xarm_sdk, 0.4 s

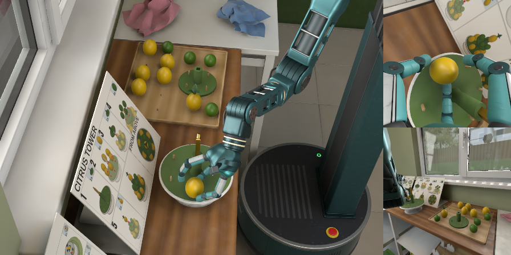R 470 451 109, 62 17 -76, 44 -88 16, 64, tips 0 -40 153, 34 20 152, -35 20 153. Base. Camera 504 1354 1320, -1 -68 -74, -100 -2 4
arm.set_servo_cartesian([470.4, 451.0, 108.7, 167.9, -38.7, 34.0])
arm.set_gripper_position(366)
arm.move_thumb(0.0, -40.5, 152.7)
arm.move_index(34.2, 19.7, 152.3)
arm.move_middle(-35.1, 20.2, 152.6)
base.move(0.0, 0.0, 0.0)

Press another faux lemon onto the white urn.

arm.set_servo_cartesian([451.9, 437.7, 187.6, 169.9, -35.0, 29.8])
arm.set_gripper_position(367)
arm.move_thumb(0.0, -40.5, 152.9)
arm.move_index(34.8, 20.0, 151.9)
arm.move_middle(-34.7, 20.0, 152.9)
base.move(0.1, 0.0, 0.0)
